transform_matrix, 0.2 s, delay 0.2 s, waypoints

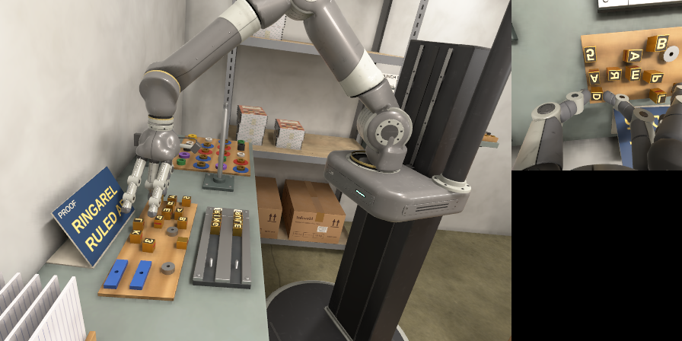R 619 -144 41, 2 4 -100, 47 88 4, 20, tips 0 -23 176, 30 124 157, 0 21 178, -30 125 157. Base. Camera 726 636 463, -40 -83 -39, -91 38 13
matrix: -0.882 0.472 0.018 0.619 0.472 0.881 0.037 -0.144 0.002 0.041 -0.999 0.041; gripper: 0.020; thumb: 0.000 -0.023 0.176; index: 0.030 0.124 0.157; middle: 0.000 0.021 0.178; ring: -0.030 0.125 0.157
base: 0.000 0.000 0.000

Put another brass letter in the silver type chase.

matrix: -0.878 0.478 0.021 0.620 0.478 0.878 0.033 -0.144 -0.003 0.040 -0.999 0.040; gripper: 0.004; thumb: 0.000 -0.019 0.174; index: 0.030 0.122 0.159; middle: 0.000 0.014 0.175; ring: -0.030 0.122 0.159
